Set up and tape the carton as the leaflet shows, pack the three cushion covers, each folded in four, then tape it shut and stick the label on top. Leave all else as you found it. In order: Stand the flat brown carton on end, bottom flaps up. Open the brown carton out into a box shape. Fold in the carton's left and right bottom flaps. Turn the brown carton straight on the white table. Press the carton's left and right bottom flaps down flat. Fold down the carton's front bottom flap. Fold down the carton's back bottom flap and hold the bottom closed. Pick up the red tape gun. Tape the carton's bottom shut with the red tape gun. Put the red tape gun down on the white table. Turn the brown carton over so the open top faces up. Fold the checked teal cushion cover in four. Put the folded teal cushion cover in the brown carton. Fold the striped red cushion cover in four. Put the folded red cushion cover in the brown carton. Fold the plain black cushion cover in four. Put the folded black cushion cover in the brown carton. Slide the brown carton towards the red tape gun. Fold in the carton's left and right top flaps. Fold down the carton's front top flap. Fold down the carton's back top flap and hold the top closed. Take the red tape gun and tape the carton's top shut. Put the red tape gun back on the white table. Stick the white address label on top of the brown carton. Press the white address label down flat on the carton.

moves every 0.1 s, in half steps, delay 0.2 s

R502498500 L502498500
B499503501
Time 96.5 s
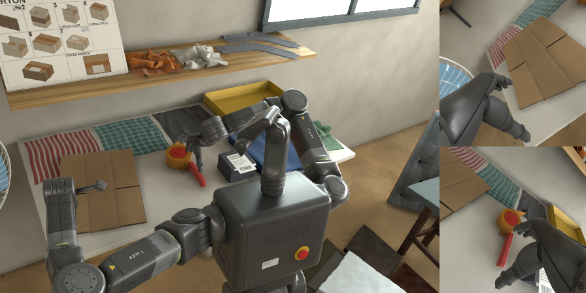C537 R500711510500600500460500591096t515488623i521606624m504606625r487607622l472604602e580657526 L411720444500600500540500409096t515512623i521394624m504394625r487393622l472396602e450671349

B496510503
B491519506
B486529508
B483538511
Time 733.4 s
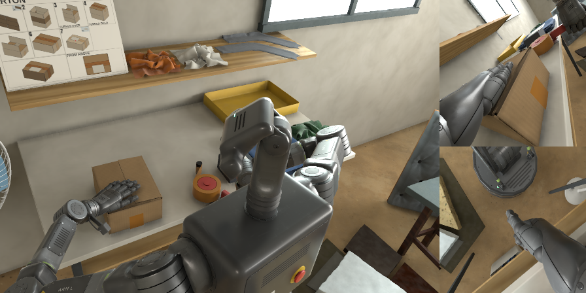C537 R559753491551571548453570446000t564596580i522557586m505552581r488551580l470558584e612667491 L442738466522590538454544422031t555396574i527355595m504347602r482355597l460378585e419695355

Ri500498496m500499497r500499497 Lr500501502
R498496498m500499496r500499497
Ri500498497r500499497l501498498 Lt501500500m499502503
Ri500498497m500499496 Lr500500501
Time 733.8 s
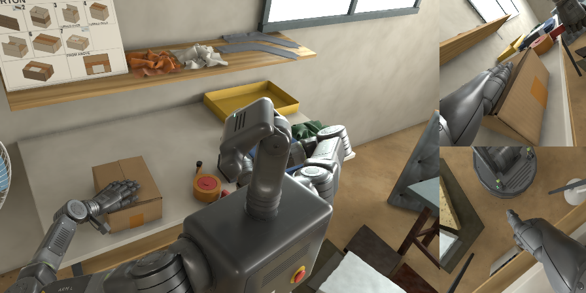C537 R558753491551572548453570446000t564596579i522554582m505550578r488550578l470556583e612667491 L442738466522590538454543422031t555396574i527355595m504347602r482355597l460378585e419695355

R500496498r500499497
R498482498498502500500i500499497 Lm500502502r500502502
R495464497496504501500i500499497m500499496r500499497e504480501 Lt501501501m500502503r500501501
R489444496494506503500i500499497 Lm500502502r500502502
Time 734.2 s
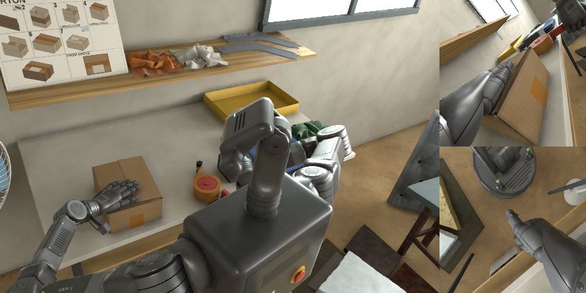C537 R558751491551572547453569445000t564595579i522552580m505549577r488548576l471555582e612667491 L442738466522590538454544423031t556396574i527355595m504346602r482355597l460378585e419695354

R482428493493506505500i500499497r500499497 Lm500501501r500501501
R474424489489510508500i500499497m500499496 Lr500502502
R467424486485512509500i500499497 Lt499500500m500502502r500501500
R460430483483514509500i500499497r500499497 Lr500500499
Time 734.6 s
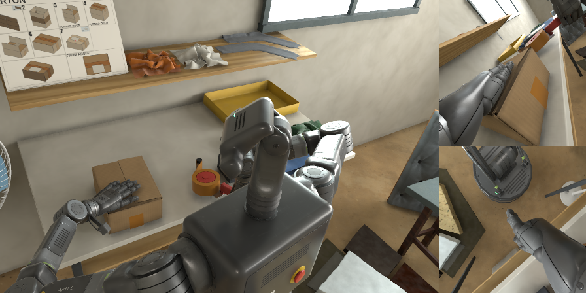C537 R555738489552576540449565443000t565595579i522550578m505547575r488548576l471555583e613662491 L442738466522590538454544423031t557397575i527355595m504347602r483355598l460378585e419695354

R456438480482516511500i500499497m500499496 Lr500500499
R456448480482518511500i500499497 Lt500499500r500500499
R456454480482516511500i500499497 Lt499499500r499501499
R456456482482516511500i500499497m500500496 Lt499499500r499500498
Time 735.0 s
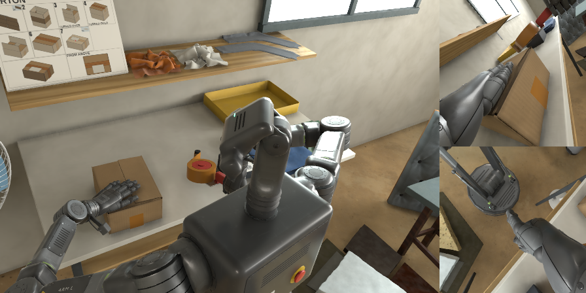C537 R546726484552583522440554441000t565595579i522549577m505545574r488547575l471555583e610659493 L442738466522590538454544423031t556396574i527355595m504347602r483355598l460378585e419695354

R456458482480516512500i500499497r500499497 Lt501500500r499499497
R458460483482516511500i500499497m500500496 Lt498500500r499498496
R458460483482516511500i500499497 Lm500502502r499498495
R462460482482516511500i500499497m500500496e494490503 Lt501500500m500502502r499497494
